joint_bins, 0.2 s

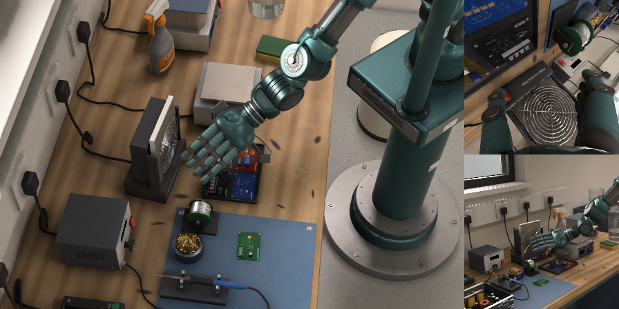R joints -90 38 106 8 -23 -33, 64 767 80, 13 86 -50, -58 47 66, 126, tips 0 -76 145, 35 74 147, 12 74 147, -12 74 147, -35 74 147. Camera -791 1346 1493, 47 -37 -80, -61 -80 1

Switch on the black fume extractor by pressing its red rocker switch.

130 132 123 126 129 126 255 128 128 128 128 128 128 128 128 128 128 128 128 128 128 128
